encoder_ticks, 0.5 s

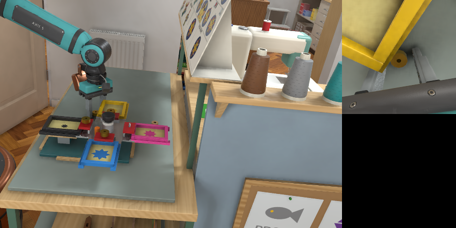R joints 19 5 106 0 69 -144, 652 -207 28, 0 0 -100, -82 -57 0, 43. Camera 641 -1324 620, 22 86 -46, 97 -19 11
2268,2103,3256,2050,2830,406,43

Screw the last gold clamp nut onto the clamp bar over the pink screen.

2268,2102,3251,2050,2837,407,0
